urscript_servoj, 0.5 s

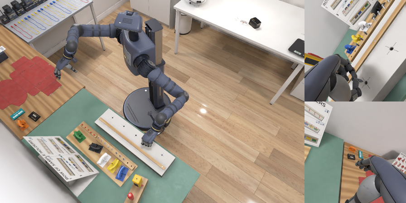R joints 106 12 -74 85 -112 99 -112, 567 17 334, 0 0 -100, 100 0 0, 96, tips 15 -12 123, 21 106 124, 4 106 125, -13 107 122, -28 104 102. L joints -45 39 70 116 65 -70 -21, 276 626 79, 7 22 -97, -99 -13 -11, 0, tips 18 -36 106, 19 -54 108, 7 -44 65, -10 -42 58, -22 -41 53. Torso joints 622. Base. Camera 471 1151 1444, -23 -50 -84, -88 47 -3
servoj([1.8524, 0.2152, -1.2926, 1.4858, -1.9462, 1.7248, -1.9506]) # right
rq_move(0) # right
set_thumb([0.015, -0.012, 0.123]) # right
set_index([0.021, 0.106, 0.124]) # right
set_middle([0.004, 0.106, 0.125]) # right
set_ring([-0.013, 0.107, 0.122]) # right
set_little([-0.028, 0.104, 0.102]) # right
servoj([-0.7789, 0.6795, 1.2266, 2.0239, 1.1399, -1.2143, -0.3600]) # left
rq_move(255) # left
set_thumb([0.018, -0.036, 0.106]) # left
set_index([0.019, -0.054, 0.108]) # left
set_middle([0.007, -0.044, 0.065]) # left
set_ring([-0.010, -0.042, 0.058]) # left
set_little([-0.022, -0.041, 0.053]) # left
set_torso([0.622])
set_base([0.000, 0.000, 0.0000])

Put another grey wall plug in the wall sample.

servoj([-0.7760, 0.6734, 1.2080, 2.0082, 1.1386, -1.2027, -0.3713]) # left
set_thumb([0.018, -0.039, 0.105]) # left
set_index([0.019, -0.050, 0.106]) # left
set_middle([0.007, -0.045, 0.065]) # left
set_little([-0.021, -0.041, 0.053]) # left
